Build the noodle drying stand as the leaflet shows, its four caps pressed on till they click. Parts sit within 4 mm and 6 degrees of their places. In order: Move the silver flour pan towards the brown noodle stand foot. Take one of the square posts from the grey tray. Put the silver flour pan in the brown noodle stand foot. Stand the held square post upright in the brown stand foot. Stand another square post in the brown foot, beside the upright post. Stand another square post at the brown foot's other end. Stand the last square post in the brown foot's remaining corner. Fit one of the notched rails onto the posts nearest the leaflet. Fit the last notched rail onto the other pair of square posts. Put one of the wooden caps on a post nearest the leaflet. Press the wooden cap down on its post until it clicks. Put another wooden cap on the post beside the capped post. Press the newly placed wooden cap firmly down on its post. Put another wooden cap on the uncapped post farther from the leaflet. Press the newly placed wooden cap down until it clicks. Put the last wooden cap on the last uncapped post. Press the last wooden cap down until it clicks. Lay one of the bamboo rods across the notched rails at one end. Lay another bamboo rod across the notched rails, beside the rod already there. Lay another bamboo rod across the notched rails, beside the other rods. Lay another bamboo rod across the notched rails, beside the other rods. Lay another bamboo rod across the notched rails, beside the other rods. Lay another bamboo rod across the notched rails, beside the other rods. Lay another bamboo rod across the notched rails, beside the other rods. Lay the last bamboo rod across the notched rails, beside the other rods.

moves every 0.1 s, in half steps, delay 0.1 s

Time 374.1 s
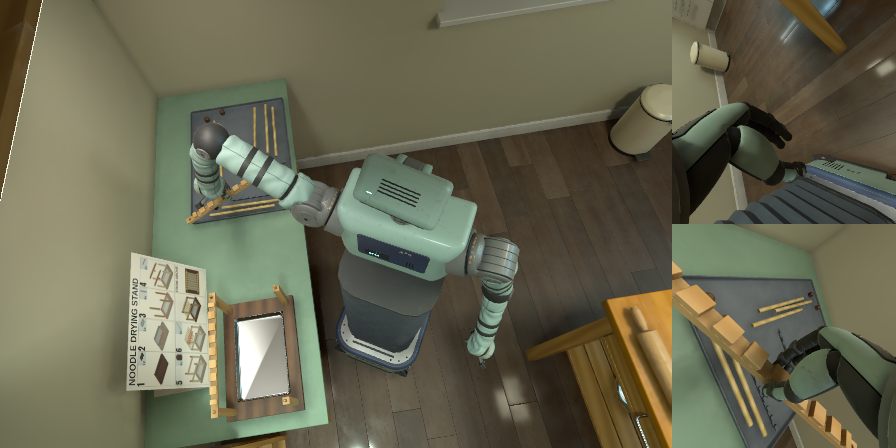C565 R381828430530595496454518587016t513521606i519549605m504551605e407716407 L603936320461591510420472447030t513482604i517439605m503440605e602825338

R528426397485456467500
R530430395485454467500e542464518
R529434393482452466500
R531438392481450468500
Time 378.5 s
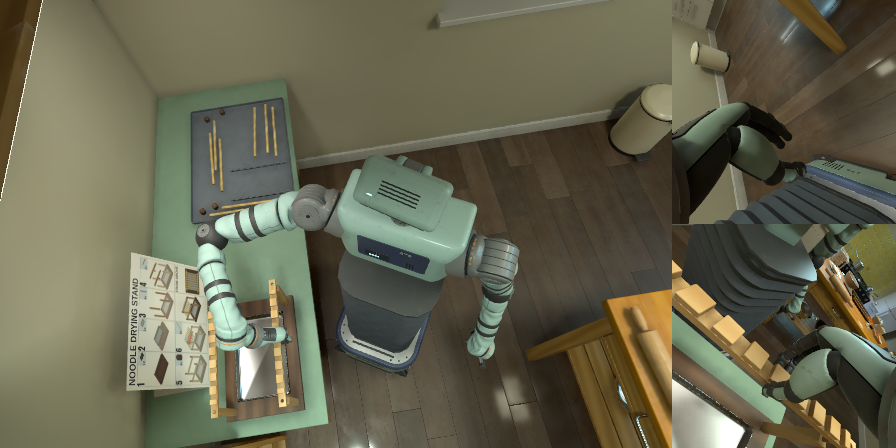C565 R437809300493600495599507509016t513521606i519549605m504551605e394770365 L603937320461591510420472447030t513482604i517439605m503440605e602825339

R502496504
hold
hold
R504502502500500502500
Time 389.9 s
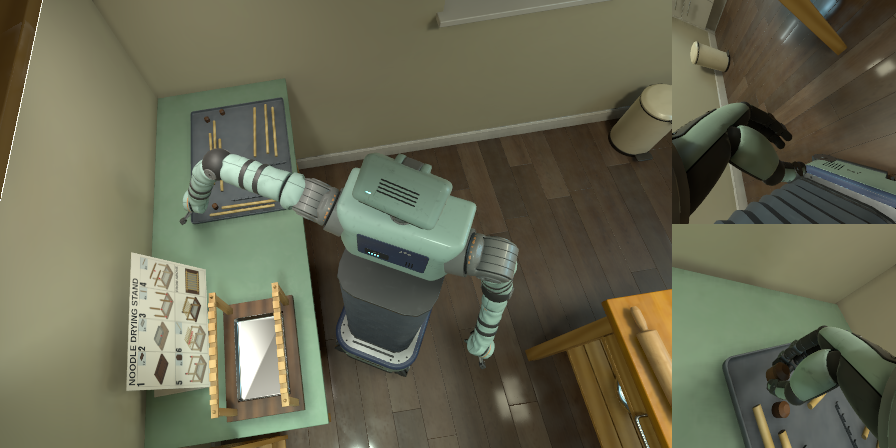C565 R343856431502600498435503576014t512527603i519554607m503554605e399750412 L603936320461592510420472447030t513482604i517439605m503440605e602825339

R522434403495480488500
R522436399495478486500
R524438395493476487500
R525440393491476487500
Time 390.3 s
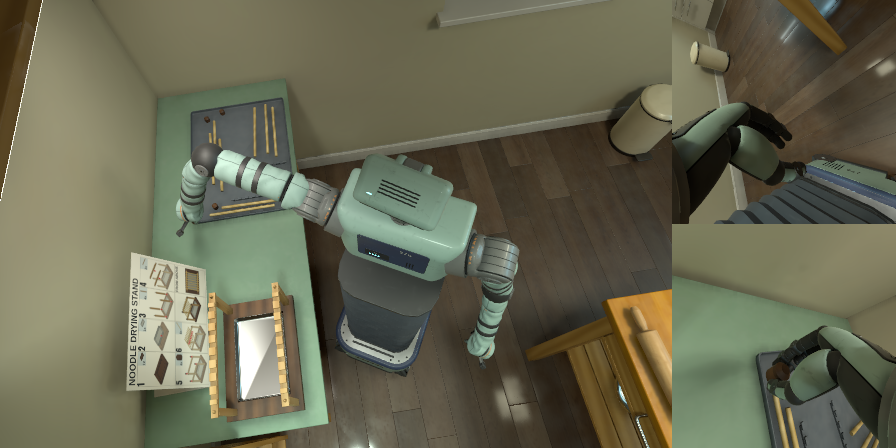C565 R347842411511599496426511566014t512527603i519554607m503554605e399734405 L603936320461591510420472447030t513482604i517439605m503440605e602825339

R527442393493474489500
R527444389493472491500
R527448387493472491500
R527450389493472491500
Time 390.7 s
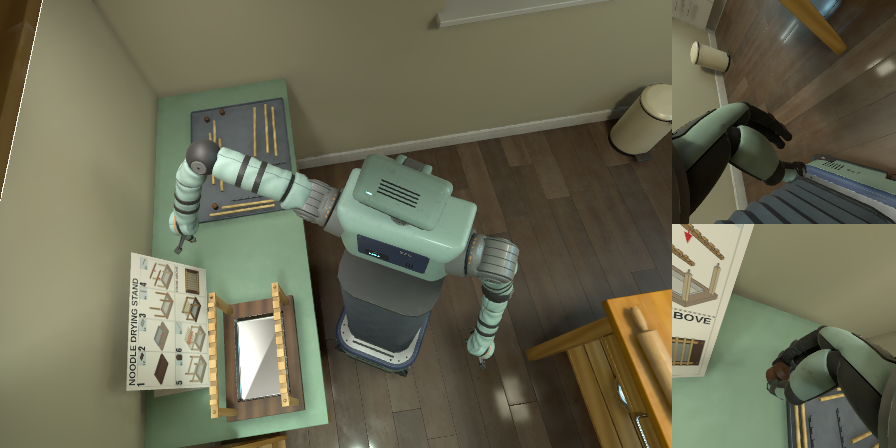C565 R353830387519598494415520549014t512527603i519554607m503554605e402722399 L603936320461592510420472447030t513482604i517439605m503440605e602825339

R527452387491472493500
R527454387491470495500
R529456387494470497500
R529458387494470499500
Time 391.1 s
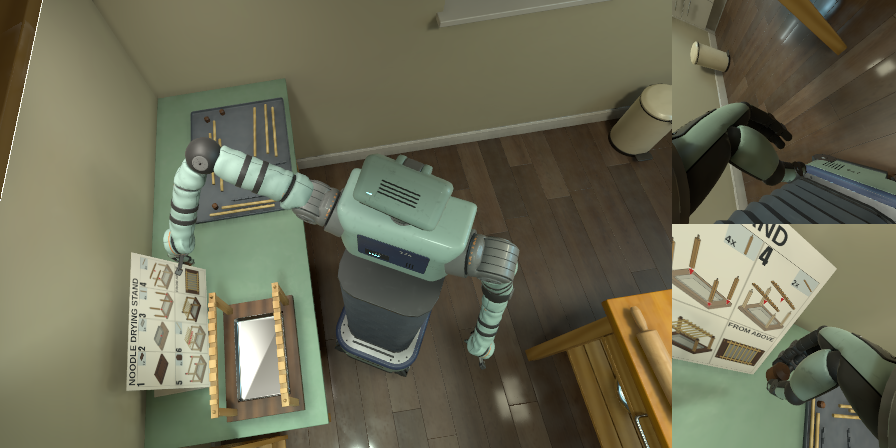C565 R358820362525597494408526529014t512527603i519554607m503554605e403718398 L603936320461591510420472447030t513482604i517439605m503440605e602825339

R529462387492468499500
R531464386492468499500
R531466386492468503500
R531468386490468505500
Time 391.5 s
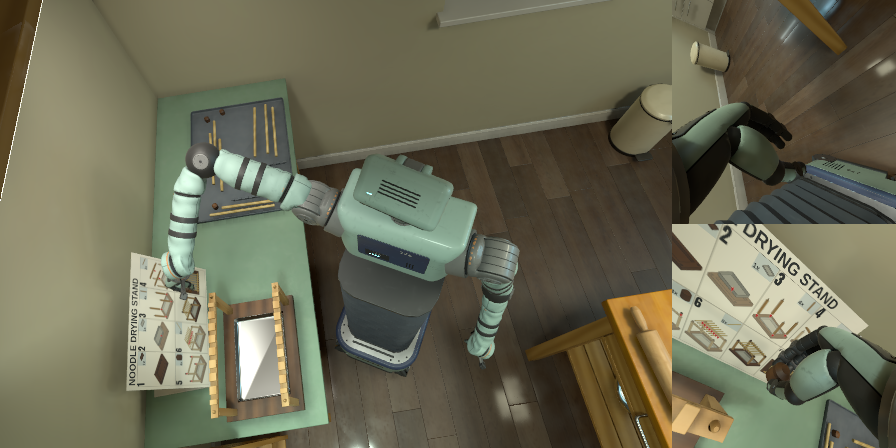C565 R365812337527596496404528505014t512527603i519554607m503554605e399728400 L603936320461591510420472447030t513482604i517439605m503440605e602825339

R533470384490468505500
R536474382491468507500
R538476382491466511500
R541478383491466513500
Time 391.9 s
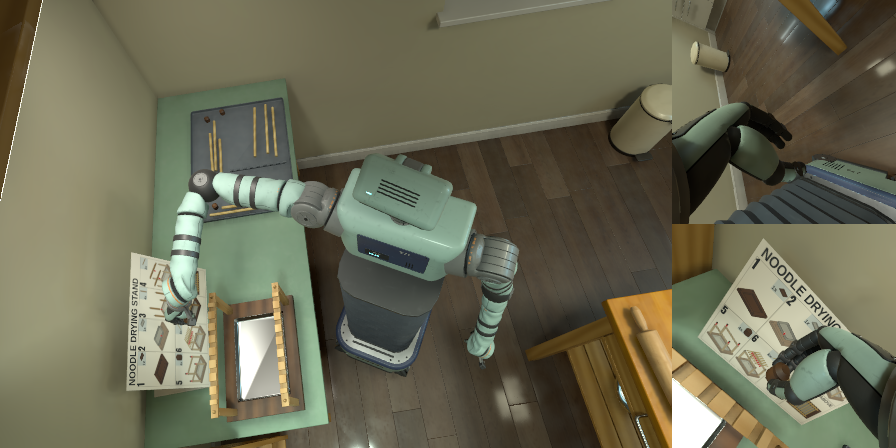C565 R372806312525597496405523479014t512527603i519554607m503554605e393752392 L603936320461592510420472447030t513482604i517439605m503440605e602825339

R543482385491466513500
R543486387491466515500
R543490389490468517500
R545494391488468519500
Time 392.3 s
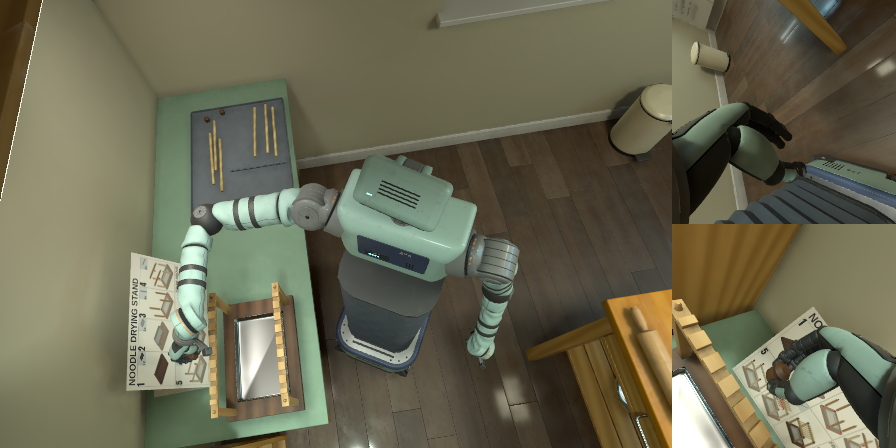C565 R380802286516599497412512454014t512527603i519554607m503554605e392764373 L603936320461592510420472447030t513482604i517439605m503440605e602825339

R546502395488468519500
R544508401490470521500
R540512418490474519500
R532516439491480515500
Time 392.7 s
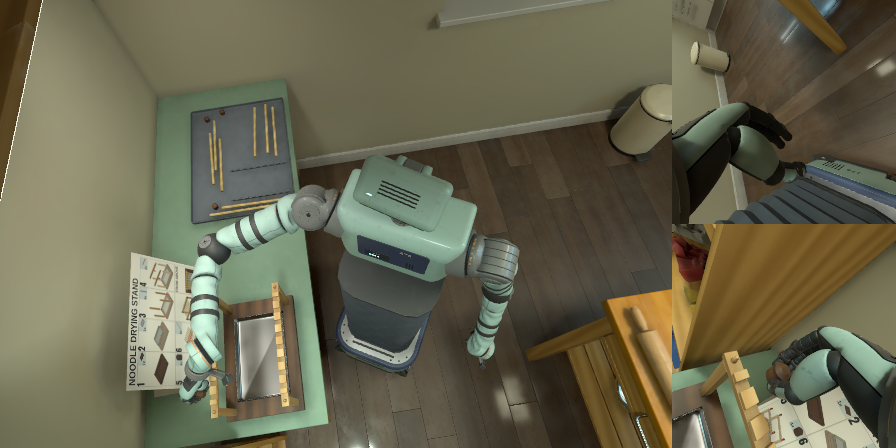C565 R389802262503600492425497434014t512527603i519554607m503554605e398772354 L603936320461591510420472447030t513482604i517439605m503440605e602825339

R517524468495488509500
R503528494
R498520504
hold
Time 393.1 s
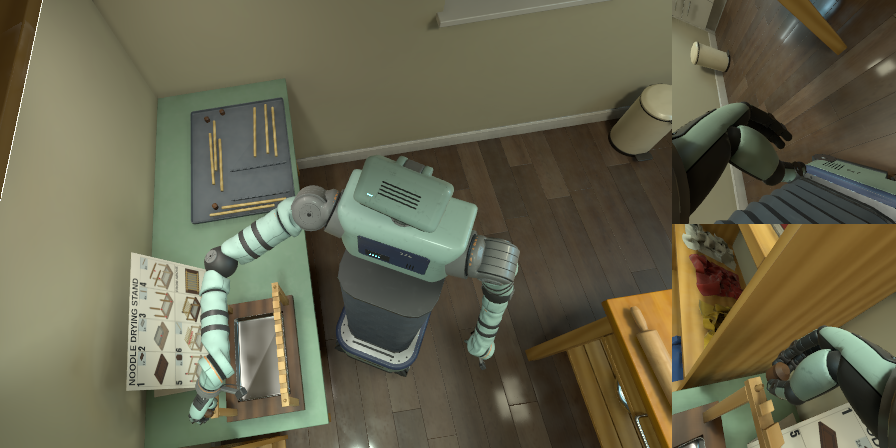C565 R393807252497599489433490427014t512527603i519554607m503554605e401776348 L603937319461591510420472447030t513482604i517439605m503440605e602825339

hold
R502498502
hold
hold
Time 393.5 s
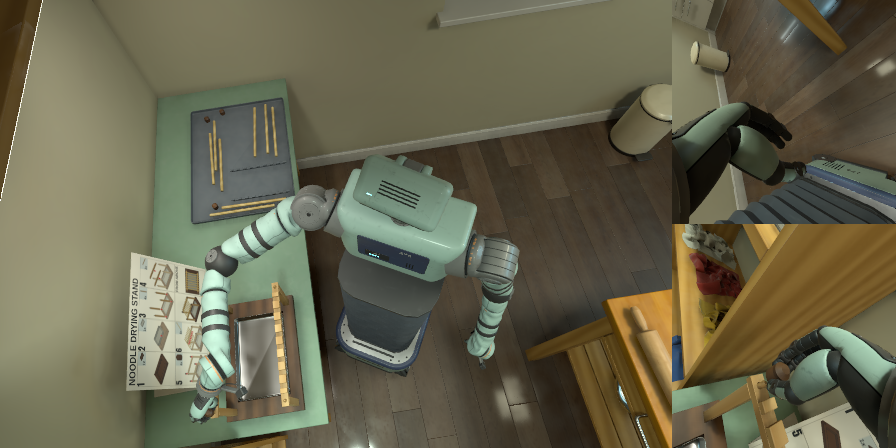C565 R393809253497599489433489427014t512527603i519554607m503554605e401776349 L603937320461591510420472447030t513482604i517439605m503440605e602825339

R500496504
R501496506
hold
hold
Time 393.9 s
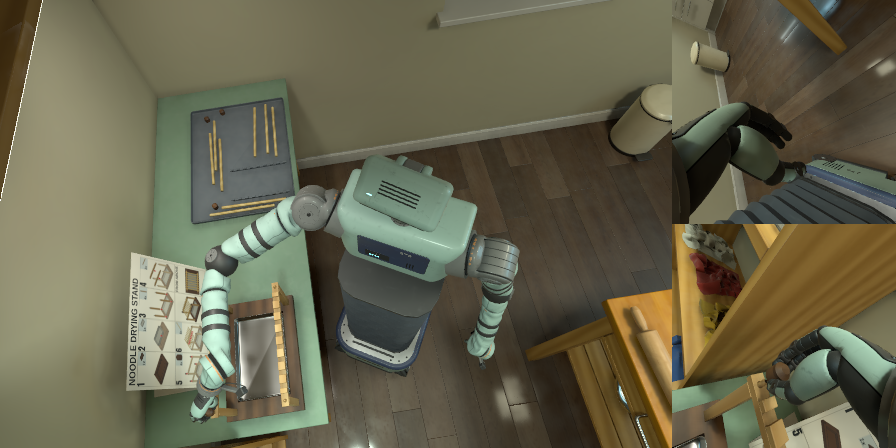C565 R393809253497599489433489427014t512527603i519554607m503554605e401776349 L603937320461591510420472447030t513482604i517439605m503440605e602825339

hold
R502502504499500506500
R504508504497500512500
R504510502497500510500
R502508502
